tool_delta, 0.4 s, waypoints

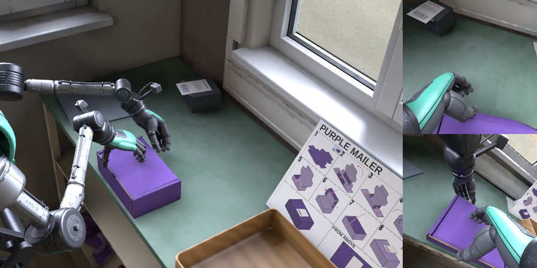R -189 1045 1182, -8 99 7, 85 3 52, 87, tips 15 -4 124, 21 98 125, 4 98 125, -12 98 122, -28 98 106. L -73 1080 1284, 32 70 -64, -44 -48 -75, 33, tips 15 -23 124, 21 -71 126, 4 -71 125, -12 -71 122, -28 -74 109. Base. Camera 1141, 3 62 78, 100 -5 0

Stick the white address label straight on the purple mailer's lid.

R465509450499498476499t500500500i500501501m500499500r500500500l500500500 L481495424500500500511t500505500i500495500m500495500r500495500l500495500 B500500500
